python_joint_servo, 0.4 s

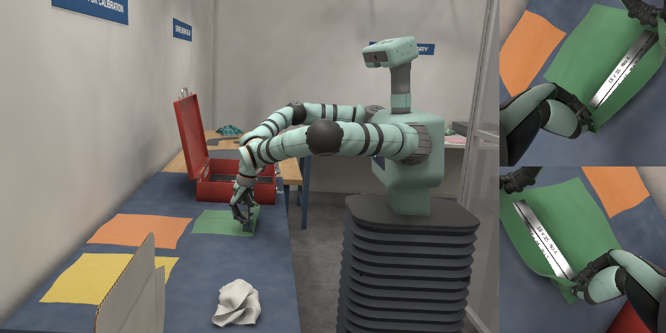R joints 100 25 -96 70 -107 77 -146, 526 12 49, -46 -8 -88, 87 16 -47, 0, tips 13 34 104, 18 47 105, 4 46 105. L joints 93 57 -95 91 111 -74 67, 519 188 49, -47 6 -88, -87 11 47, 0, tips 13 -36 103, 17 -47 104, 4 -46 104. Torso joints 249. Base. Camera 458 1514 528, 5 -97 -23, -100 -6 4
right.servo_j([1.749, 0.438, -1.674, 1.226, -1.859, 1.346, -2.556])
right.gripper.move(0.000)
right.move_thumb(0.013, 0.034, 0.104)
right.move_index(0.018, 0.047, 0.105)
right.move_middle(0.004, 0.046, 0.105)
left.servo_j([1.621, 0.988, -1.655, 1.589, 1.942, -1.293, 1.178])
left.gripper.move(0.000)
left.move_thumb(0.013, -0.036, 0.103)
left.move_index(0.017, -0.047, 0.104)
left.move_middle(0.004, -0.046, 0.104)
torso.move(0.249)
base.move(0.000, 0.000, 0.000)

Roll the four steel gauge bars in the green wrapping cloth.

right.servo_j([1.737, 0.381, -1.673, 1.082, -1.796, 1.402, -2.682])
right.move_thumb(0.013, 0.042, 0.101)
right.move_index(0.018, 0.041, 0.103)
right.move_middle(0.003, 0.044, 0.104)
left.servo_j([1.619, 0.936, -1.654, 1.483, 2.034, -1.353, 1.127])
left.gripper.move(0.001)
left.move_thumb(0.014, -0.040, 0.101)
left.move_index(0.017, -0.042, 0.102)
left.move_middle(0.004, -0.045, 0.103)
